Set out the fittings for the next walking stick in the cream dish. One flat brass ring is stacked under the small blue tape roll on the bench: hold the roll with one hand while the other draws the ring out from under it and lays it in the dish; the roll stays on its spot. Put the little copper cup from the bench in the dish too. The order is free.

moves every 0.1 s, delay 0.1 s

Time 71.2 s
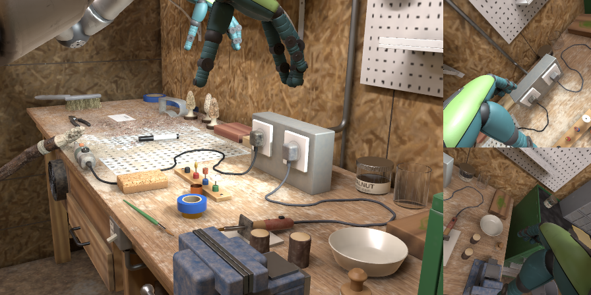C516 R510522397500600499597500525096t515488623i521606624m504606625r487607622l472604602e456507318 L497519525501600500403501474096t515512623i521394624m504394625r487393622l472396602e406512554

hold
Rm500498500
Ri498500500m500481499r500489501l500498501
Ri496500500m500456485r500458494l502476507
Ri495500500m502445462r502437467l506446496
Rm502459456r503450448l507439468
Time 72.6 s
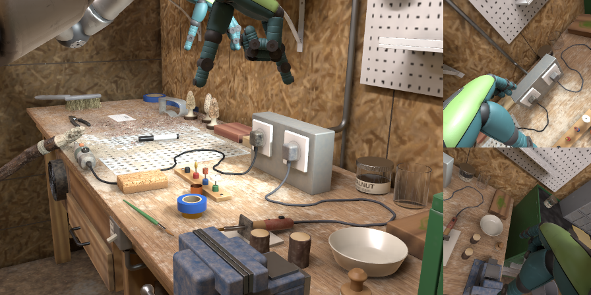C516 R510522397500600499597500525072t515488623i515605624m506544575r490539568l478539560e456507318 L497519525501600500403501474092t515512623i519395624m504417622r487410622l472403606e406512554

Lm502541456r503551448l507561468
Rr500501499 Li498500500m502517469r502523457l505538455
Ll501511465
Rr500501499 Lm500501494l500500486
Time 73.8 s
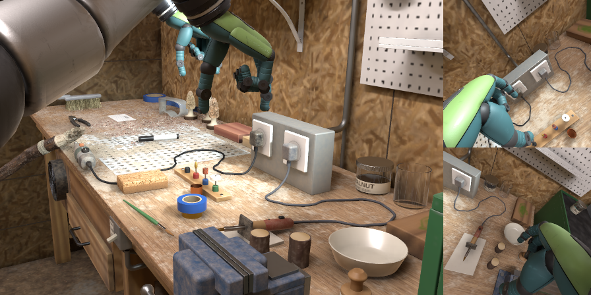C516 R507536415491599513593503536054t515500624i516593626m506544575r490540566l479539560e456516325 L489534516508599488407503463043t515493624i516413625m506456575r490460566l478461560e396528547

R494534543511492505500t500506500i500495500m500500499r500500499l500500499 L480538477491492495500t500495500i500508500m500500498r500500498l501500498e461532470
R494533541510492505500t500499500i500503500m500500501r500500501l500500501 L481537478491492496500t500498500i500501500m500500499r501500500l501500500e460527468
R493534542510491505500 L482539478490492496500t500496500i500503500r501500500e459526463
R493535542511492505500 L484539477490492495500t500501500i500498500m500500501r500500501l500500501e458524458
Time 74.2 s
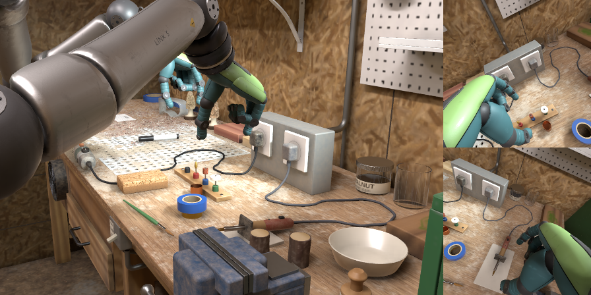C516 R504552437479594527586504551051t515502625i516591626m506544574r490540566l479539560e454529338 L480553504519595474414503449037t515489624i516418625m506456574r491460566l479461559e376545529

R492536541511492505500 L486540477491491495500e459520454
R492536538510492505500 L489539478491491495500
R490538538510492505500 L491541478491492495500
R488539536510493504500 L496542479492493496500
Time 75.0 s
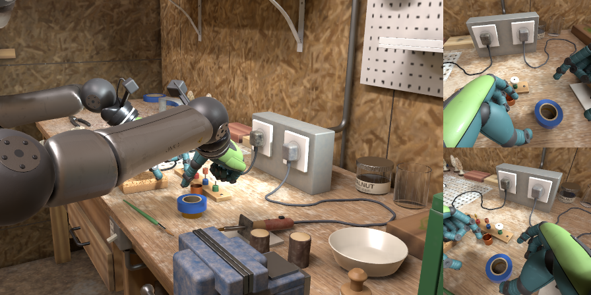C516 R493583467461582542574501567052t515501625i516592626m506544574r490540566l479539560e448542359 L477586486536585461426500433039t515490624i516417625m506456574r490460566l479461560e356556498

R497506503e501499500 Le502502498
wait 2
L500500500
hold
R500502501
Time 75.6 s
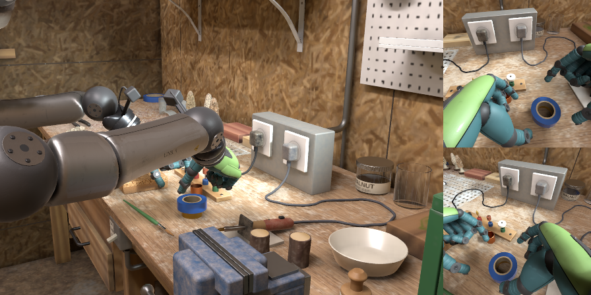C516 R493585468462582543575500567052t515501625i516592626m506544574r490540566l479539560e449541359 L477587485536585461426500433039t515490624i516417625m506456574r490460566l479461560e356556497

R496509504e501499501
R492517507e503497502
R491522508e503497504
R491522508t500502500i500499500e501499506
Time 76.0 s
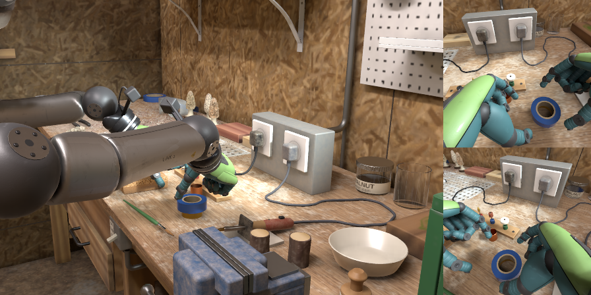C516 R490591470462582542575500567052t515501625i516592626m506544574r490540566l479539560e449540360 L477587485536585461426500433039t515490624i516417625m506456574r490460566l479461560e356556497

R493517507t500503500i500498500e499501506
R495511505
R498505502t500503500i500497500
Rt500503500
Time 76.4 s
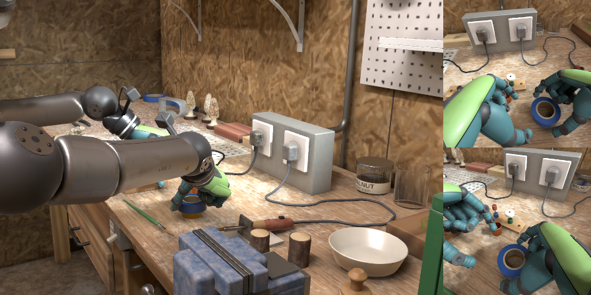C516 R488597472462582543575500567048t515504625i516590626m506544574r490540566l479539560e449541362 L477587485536585461426500433039t515490624i516417625m506456574r490460566l479461560e356556497

Rt500503500
Rt500503500i500498500
Rt500503500
Rt500503500i500498500
Rt500503500i500497500
hold
Rt500502500
Rt500503500i500497500
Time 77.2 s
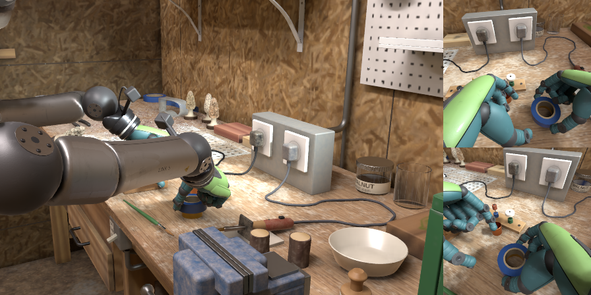C516 R488596472462582542575500567039t515510625i516585626m506544574r490540566l479539560e449541362 L477587485536585461426500433039t515490624i516417625m506456574r490460566l479461560e356556497

R500499500 L501502499
R501496499t500498500i499502500 L504508496
R503492497t500503500i500498500m500500499r500500499l500500499e507492495 L507515491e508504500
R505491495t500508499i500493499m500500497r500500497l501500497e509489492 L510518488e511505503
R505492494t501511499i501489499e508490493 L512520487e513507498
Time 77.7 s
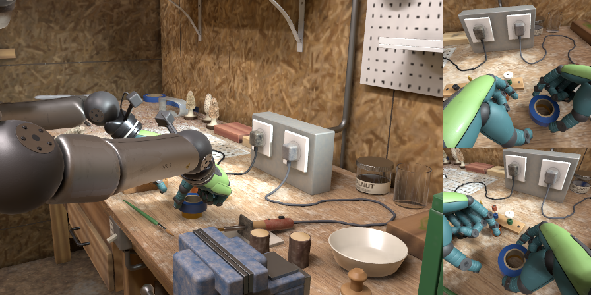C516 R489594471462582542575500567038t515511625i515584626m506544574r490540566l478539559e451538360 L480592482536585461426500433039t515490624i516417625m506456574r490460566l479461560e359558497

Rm500500497r500500497l501501497e504495496 L513518485e515508497
R501499499t500511499i500489499m500500497r500500497l501500497 L513515484t500496500i500504500e516508499
Rt500510499i500491499m500500497r500500497l500500498 L511510487t500495500i500505500e513507498
Ri500493499m500500497r500500497l500500498 L507506492t500495500
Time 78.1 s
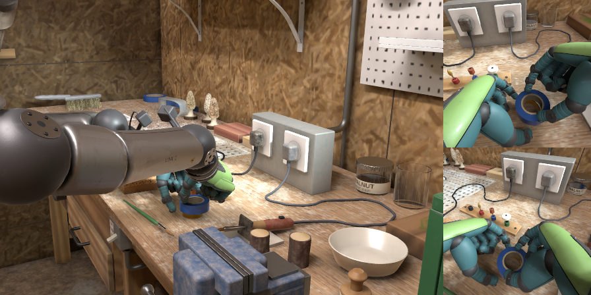C516 R490593470462582543575500567020t516523624i516571625m506544570r490540562l479540555e452537359 L485599476536585461426500433037t515488624i515418625m506456574r490460566l479461560e365561496

Rm500500497r500500497l500500498 L503503495t500496500i499500500
R500500500t500505499m500500497l500501498 Lt500496500
Rm500500497r500501497l500501498
Rm500500497l500501498 Lt500496500i501501500
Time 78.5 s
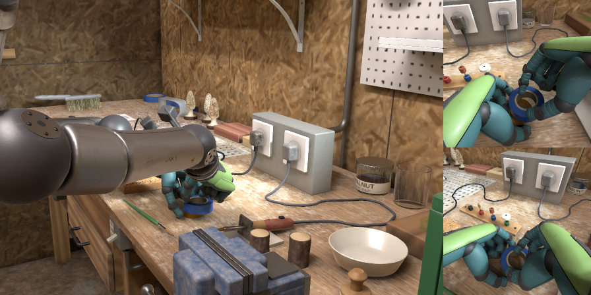C516 R490592470462582542575500567015t516526624i516566624m506544566r490540559l479540553e452537359 L486600474536585461426500433032t515484624i514417625m506456574r490460566l479461560e366562495

Rm500501498 Li501501500
Rm500501498r500501499l500501499 Lt500497500i501501500
Rr500502499 Lt499497500i500501500
Lt499497500i500501500
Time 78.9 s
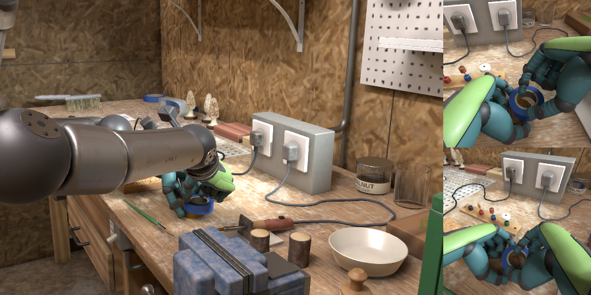C516 R490593470462582543575500567014t516527623i516566624m506545563r490542556l478542551e452537359 L486600474536585461426500433029t515479624i515416625m506456574r490460566l479461560e366562495

Lt499497500i500501500
Rr499501500 Lt500496500i500501500
Li500501500
Lt500496500
Lt499496500
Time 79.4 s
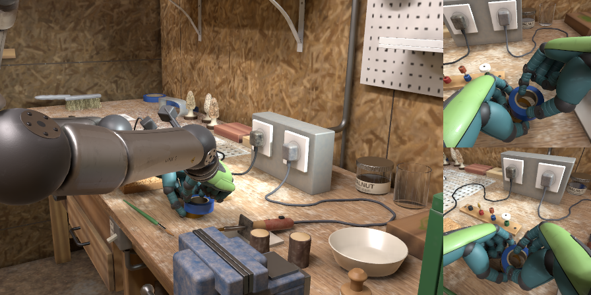C516 R490593470462582543575500567014t515527623i516566624m506545562r490543556l478542551e452537359 L486600474536585461426500433026t515476625i515415625m506456574r490460566l479461560e366562495

hold
Lt500499499i501503500
L500500500t500496498i501508500m500500499r500500499l500500499
Lt500492498i501512500m500500497r500500497l500500497
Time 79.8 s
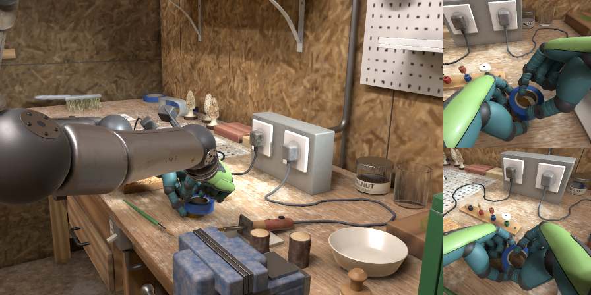C516 R490593470462582543575500567014t515527623i516566624m506545562r490543556l478542551e452537359 L486600474536585461426500433023t515474624i515416625m506456574r490460566l479461560e366562495

Lt501490498i501513500l501500497
Lm500500497r500500497
Lt502491498m500500497r500500497l501499497
Li501511499m500500497
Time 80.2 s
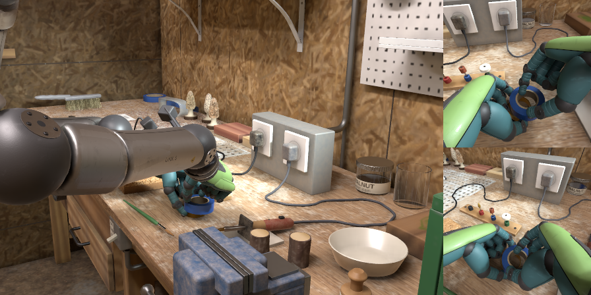C516 R490592470462582542575500567014t515527623i516566624m506545562r490543556l478542551e452537359 L486600474536585461426500433020t515472624i515418626m506456570r490460562l479461556e366562495

Lm500500497r500500497l500500498
Lm500500497r500500497l500500498
hold
Lm500500497r500499497l500499498
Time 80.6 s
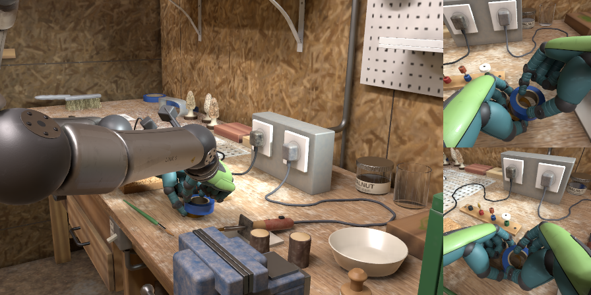C516 R490592470462582542575500567014t515527623i516566624m506545562r490543556l478542551e452537359 L486600474536585461426500433020t515472624i515418625m506456567r490460559l479460553e366562495

hold
Lm500500497l500499498
Lm500499498r499499499l500499499
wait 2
Lr500498499
hold
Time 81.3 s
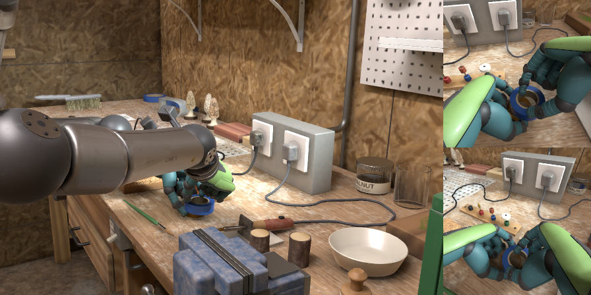C516 R490592470462582542575500567014t515527623i516566624m506545562r490543556l478542551e452537359 L486600474536585461426500433021t515472624i515418625m506455563r490458556l478459551e366562495

hold
hold
hold
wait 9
Lt503492498i500511499
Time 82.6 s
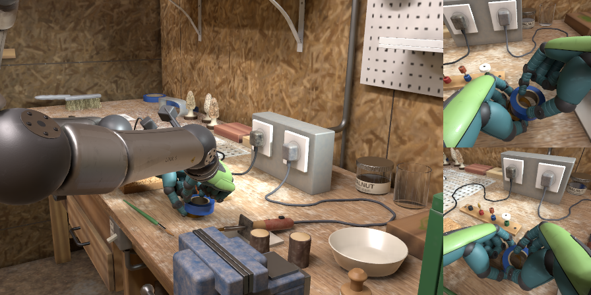C516 R490592470462582542575500567014t515527623i516566624m506545562r490543556l478542551e452537359 L486600474536585461426500433020t515472624i515418625m506455563r490457556l478459551e366562495

hold
hold
hold
hold
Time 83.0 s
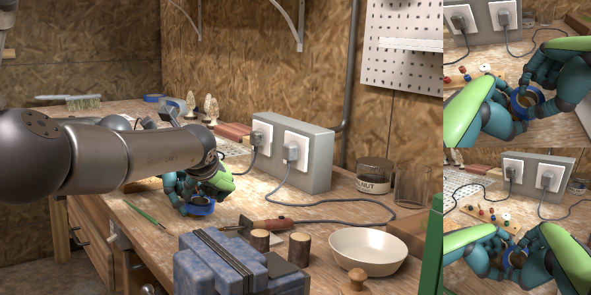C516 R490592470462582542575500567014t515527623i516566624m506545562r490543556l478542551e452537359 L486600474536585461426500433021t516472624i514419625m506455563r490457556l478459551e366562495

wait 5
Lt501492498
hold
hold
hold
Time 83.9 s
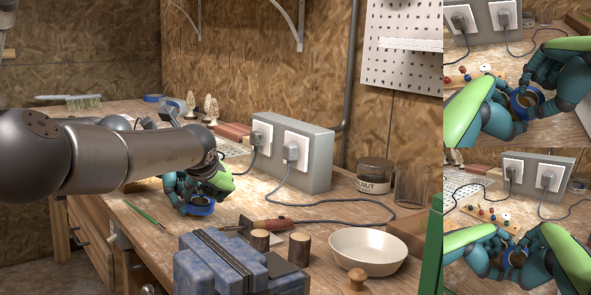C516 R490592470462582542575500567014t515527623i516566624m506545562r490543556l478542551e452537359 L486600474536585461426500433020t516472624i514419625m506455563r490457556l478459551e366562495

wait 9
Lt500492498i502510499
hold
hold
hold
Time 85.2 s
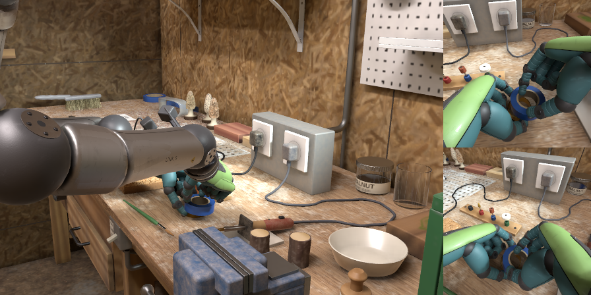C516 R490593470462582542575500567014t515527623i516566624m506545562r490543556l478542551e452537359 L486600474536585461426500433020t515472624i515419625m506455563r490457556l478459551e366562495

hold
hold
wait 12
Lt502493498
hold
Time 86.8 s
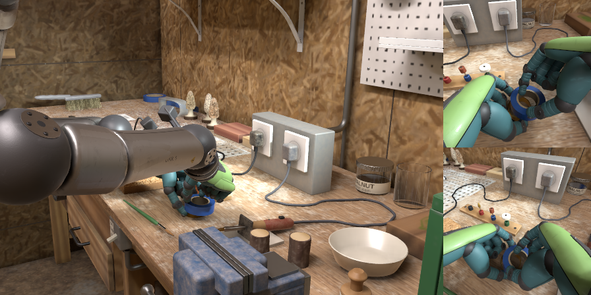C516 R490592470462582542575500567014t515527623i516566624m506545562r490543556l478542551e452537359 L486600474536585461426500433020t515472624i515418625m506455563r490457556l478459551e366562495

hold
hold
hold
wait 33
R505498500
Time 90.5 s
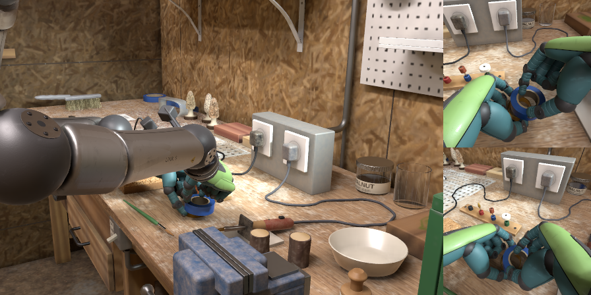C516 R490592470462582542575500567014t515527623i516566624m506545562r490543556l478542551e452537359 L486600474536585461426500433021t516472624i515419625m506455563r490457556l478459551e366562495

R509495500t500501499i500501500m500500502r500500501l500500501
R507496501t500495500i499507501m500499506r500498504l501499504
Rt500485501i499517502m500498510r500498508l501498507
R501500501t500479501i499522501m500499509r500499504l500498504
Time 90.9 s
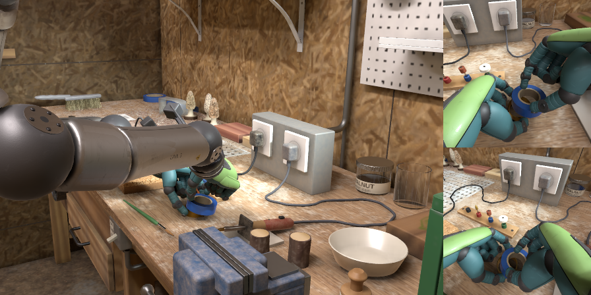C516 R492591470462582542575500567024t515520624i515574625m506544568r490541560l478540555e453536360 L486600474536585461426500433020t517472623i515419625m506455563r490457556l478459551e366562495

Rt500479500i500519500m500500506r500500502l500500502 Lt500492499i501510499
Rt500488500r500500502l500500502
hold
Rr500500502 Lt500489498i500510499
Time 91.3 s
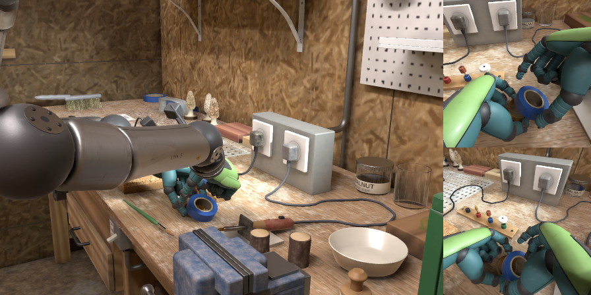C516 R493591470462582543575500567053t515501624i515593625m506544574r490541564l478540558e453536360 L486600474536585461426500433021t516473624i515420625m506455563r490457556l478459551e366562495

Rr500500502
hold
Rr500499501l501499501
hold
hold
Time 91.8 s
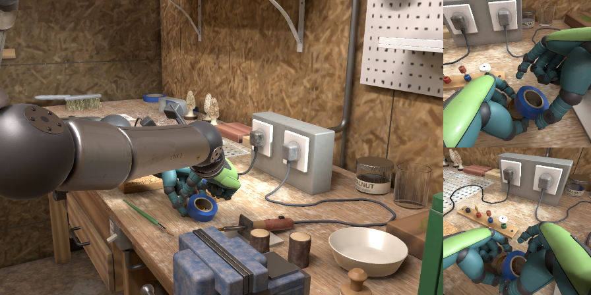C516 R492591470462582543575500567053t515500624i515593625m506544574r490540566l479539560e453536360 L486600474536585461426500433020t516473624i514420625m506455563r490457556l478459551e366562495

R501505498502500501500
R502510497504500503500
R502513497504500504500
R502513498504500504500e496505505
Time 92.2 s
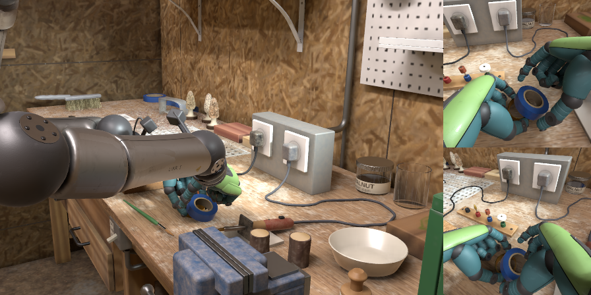C516 R493595469459579546575500567053t515500624i515593625m506544574r490540566l479539560e450539361 L486600474536585461426500433020t516473624i514420625m506455563r490457556l478459551e366562495

R502511498504500503500e498502504
R502507498e499501502
R501504499501500501500e500500501
Re500500501
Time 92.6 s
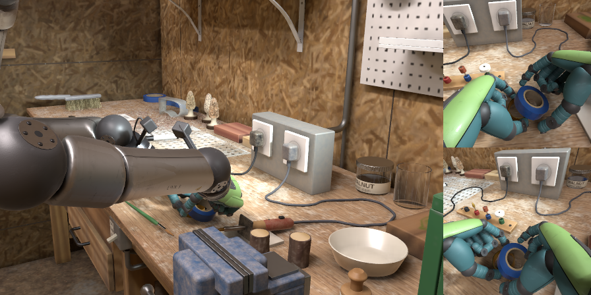C516 R493598469456576549574500567053t515500624i515593625m506544574r490540566l479539560e450540362 L486600474536585461426500433020t516473624i514420625m506455563r490457556l478459551e366562495

hold
Rt500503500i500497500
Rt500505500i500494500
Rt500505500
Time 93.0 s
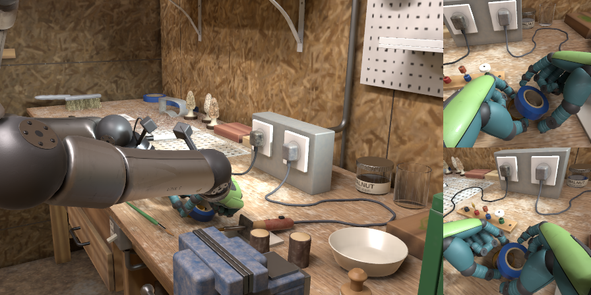C516 R493598469456575549574500567049t515503624i515590625m506544574r490540566l479539560e450540362 L486600474536585461426500433020t516473624i514420625m506455563r490457556l478459551e366562495

Rt500505500i500494500
Rt500505500i500494500
Rt500504500i500494500
Rt500504500i500495500
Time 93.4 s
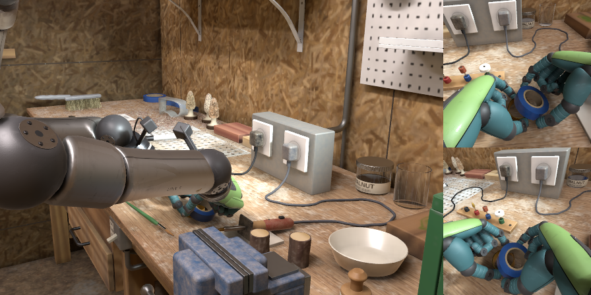C516 R493598469456575549574500567040t515508624i515583625m506544574r490540566l479539560e450540362 L486600474536585461426500433020t516473624i514420625m506455563r490457556l478459551e366562495

Rt500504500i500495500
Rt500502500i500498500
Rt500506500i500494500m500500498r500500498l500501498
Rt501511499i501489499m500500497r500500497l501500497
Rm500500497r500500497l501500497
Rt501512499i501487499m500500497r500500497l501501497
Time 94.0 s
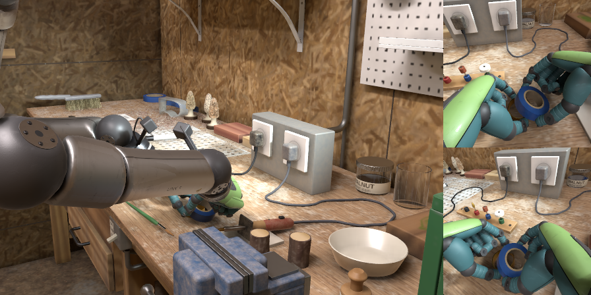C516 R493598469456575549574500567037t515510624i515581625m506544572r490540564l479539557e450540362 L486600474536585461426500433020t516473624i514420625m506455563r490457556l478459551e366562495

Rm500500497r500500497l501500497
R500499500m500500497r500500497l500500498
R499496500t500512499m500500497r500500497l500500498
R499493501
R498492503m500500497r500501497l500501498
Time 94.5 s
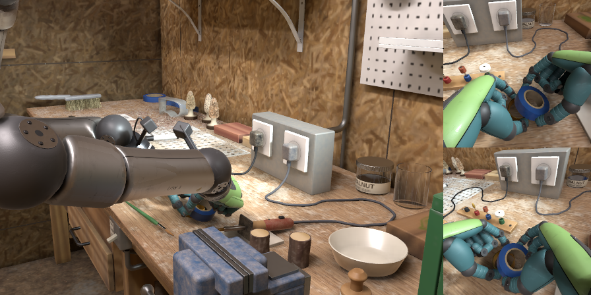C516 R493597469456575549574500567037t515510624i515580626m506544568r490540560l479539554e450539362 L486600474536585461426500433020t516473624i514420625m506455563r490457556l478459551e366562495

R496492504
R497495503m500500497l500501498
R499498501
Rm500501498r500501499l500501499
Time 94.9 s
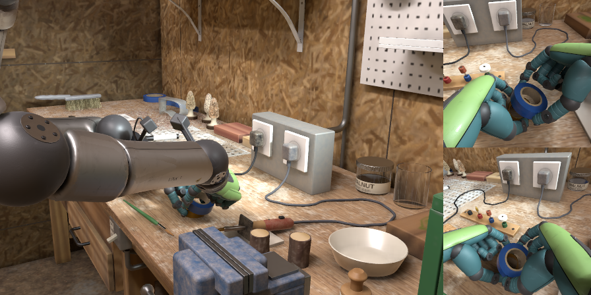C516 R492594470456575549574500567037t515510624i515580626m506544564r490541557l478541552e451538361 L486600474536585461426500433020t516473624i514420625m506455563r490457556l478459551e366562495

hold
L499500501
Rr499502499 L496499505t499489497i502511499
L491497511
L485496516
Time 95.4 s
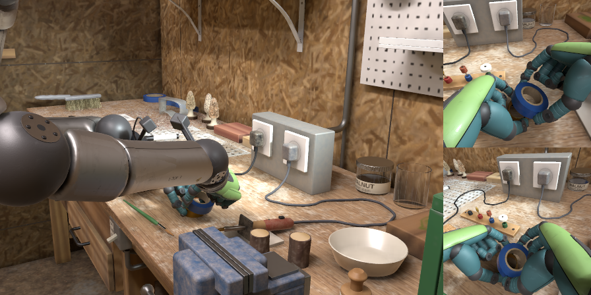C516 R492594470456575549574500567038t515510624i515580626m506545563r490543556l478542551e451538361 L485600476536585461426500433020t515472624i515420625m506455563r490457556l478459551e364560497

L483493519
L485484518
L490472516
R498502501498500499500 L498461512t502490497e502490523
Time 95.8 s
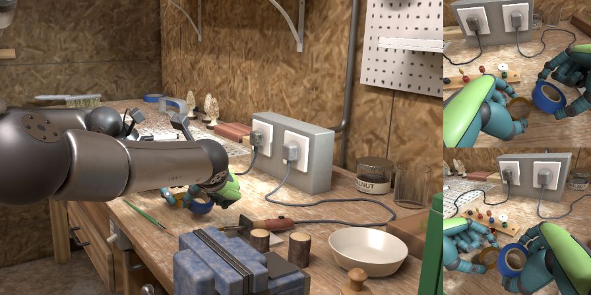C516 R492594470456575549574500567038t515510624i515580626m506545563r490543556l478542551e451538361 L479594484536585461426500433020t514472624i515420625m506455563r490457556l478459551e358554504

R497504502497500497500 L507454509500501501500e515494528
R496504503497500496500 L521459509501506501500
R495505502496500496500 L535469510502512500500
R495505503496500496500 L545483508502515500500
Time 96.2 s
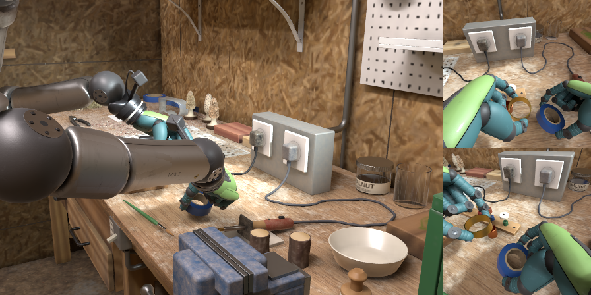C516 R491596471459579546575500567038t515510624i515580626m506545563r489543556l478542551e452537361 L484577488533585459422500438020t515473624i515420625m506455563r490457556l478459551e371551519

R495505503496500497500 L550494502502516500500
R495506503496500497500 L549498490502516500500
R496507503496500497500 L545499478502515500500
R497507503e496505504 L541500468502516500500
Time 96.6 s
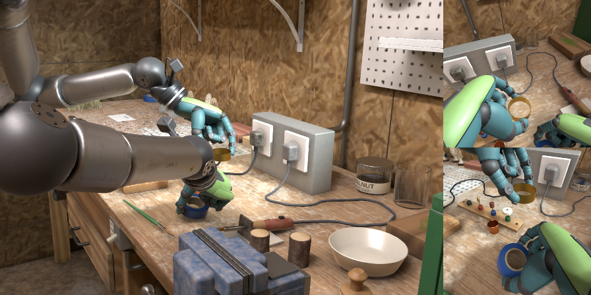C516 R489599472464584541575500567038t515510624i515580626m506545563r490543556l478542551e453536363 L505573486522587456409502458020t515473624i515420625m506455563r490457556l478459551e397549530

R498506502e493509504 L538500462502516500500
R498504501 L536500459502516500500
L535500458502516500500
L535500459502516500500
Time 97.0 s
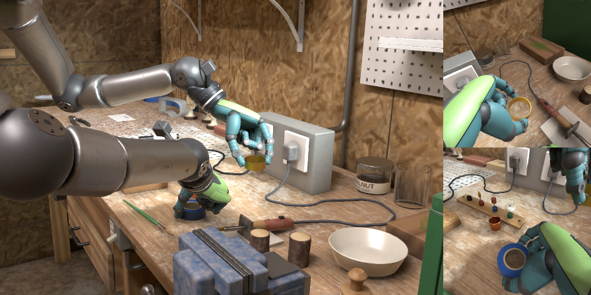C516 R488601472464585540574500567038t515510624i515580626m506545563r489543556l478542551e451538364 L521573471511589455402502481020t515473624i515420625m506455563r490457556l478459551e420549525

L535500458502516500500
L535500458502516500500t502489498i500511499
L535500457502516500500
L534500459502515500500
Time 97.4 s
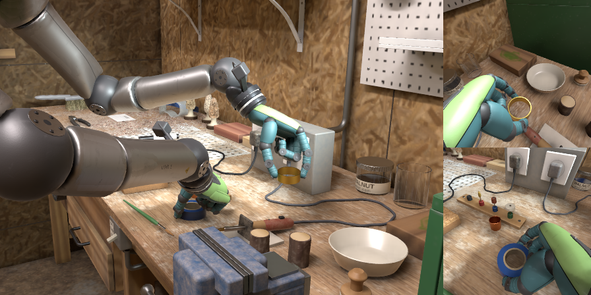C516 R488601472464585540574500567038t515510624i515580626m506545563r489543556l478542551e451538364 L535574455500590456400501502020t515473624i515420625m506455563r490457556l478459551e436548517

L535500458502516499500
L534503459502516499500
L534507460502515500500
L532516461502512500500
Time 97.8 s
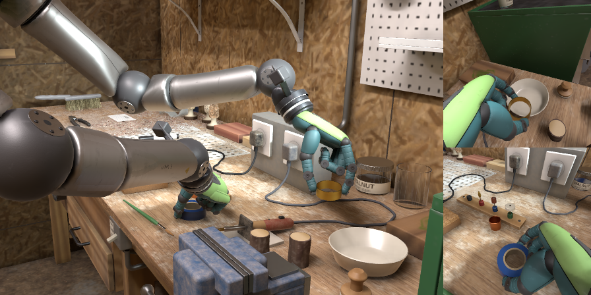C516 R488601472464585540575500567038t515510624i515580626m506545563r489543556l478542551e451538364 L551575435488591461404500529020t516472624i514420625m506455563r490457556l478459551e460541495

L529523465501508499500
L520524475
L511520486500501500500
L505513494
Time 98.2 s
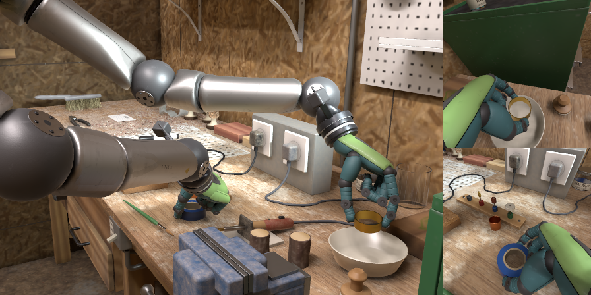C516 R488601472464585540574500567038t515510624i515580626m506545563r490543556l478542551e451538364 L561582423485592464408500539020t516472624i514420625m506455563r490457556l478459551e468536481

hold
hold
hold
L499507503
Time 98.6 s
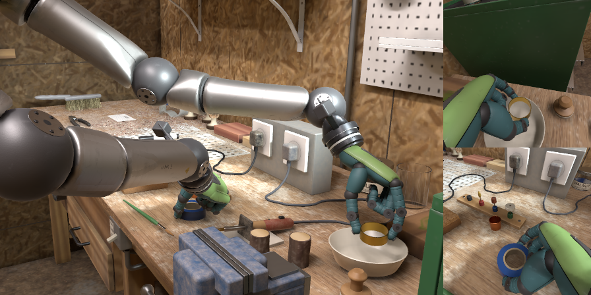C516 R488601472464585540574500567038t515510624i515580626m506545563r489543556l478542551e451538364 L563585422484592464408500540020t516472624i514420625m506455563r490457556l478459551e469535478

L498513506t500490497
L498517505
L499519503
L499520501
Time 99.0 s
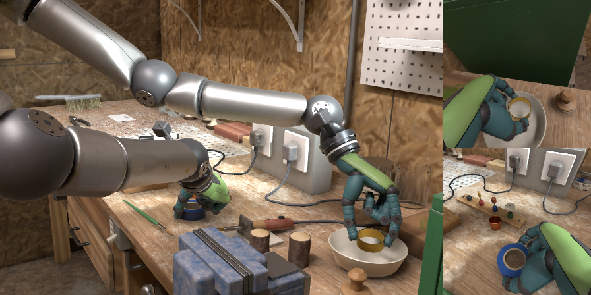C516 R488601472464585540574500567038t515510624i515580626m506545563r490543556l478542551e451538364 L562590423484592464408500540020t516472624i514420625m506455563r490457556l478459551e468536478

L500519501
L500515500
Rt500509500i501491499 L500509499t500492499i501508500
Rt500503500i500497500 L500504500t500497500i500503500
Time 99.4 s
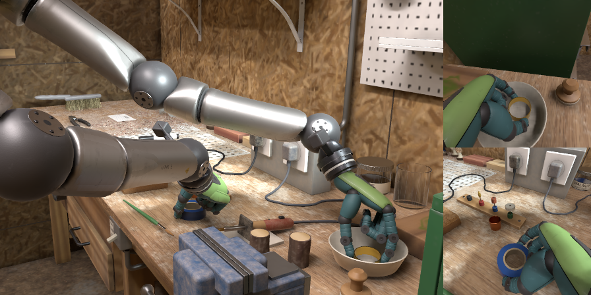C516 R488601472464585540574500567038t515510624i515580626m506545563r490543556l478542551e451538364 L562598424484592464408500540020t516473624i514420625m506455563r490457556l478459551e469536474

Rt500499500i500501500 L501502501t500501500i500499500
Rt500499500i500501500 Li500499500
Rt500498500i500502500 Lt500502500i500498500
Rt500497500i500502500 L501500499t500502500i500498500
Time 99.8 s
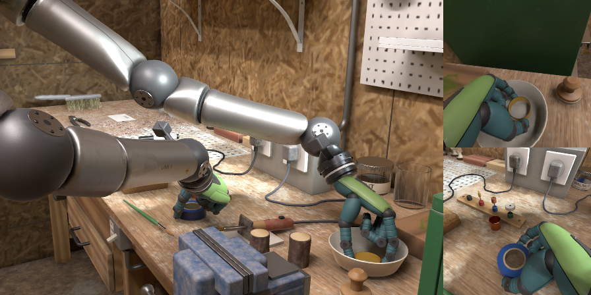C516 R488601472464585540574500567040t515509624i515582626m506545563r490543556l478542551e451538364 L562599424484592464408500540023t516474624i514418625m506455563r490457556l478459551e469535473

Rt500494500i500507500m500500502r500499501l500499501 L502500498t500507500i500496500m500501502r500501501l500501501
Rt500490500i500509500m500499506r500499502 Lt499512500m500501505r500501502l500501504
Rt500490500r500498506l501498505 L501500500i501500500m500502507r500502506l500501503
Rt500496500m500500506r500499504l501499504 Lm500501507r500501504l501501506
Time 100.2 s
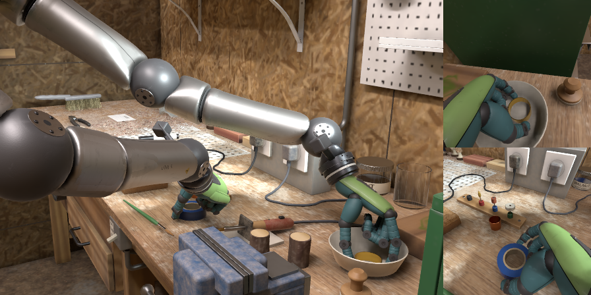C516 R488601472464585540574500567052t515501624i515590626m506544567r490542557l478541552e451538364 L562599423484592464408500540033t516483625i514415625m506456566r490458557l478460553e470535472

Rt500502500m500500506r500499507l501498504 Lm500500506r500501507
Rl501500504 L500498500i500502500l501501504
Rr500499503 L499489501i500503500r500501503
Rm500500501r500500502l500500502 L497477503t500497500i500503500m500500501r500500502
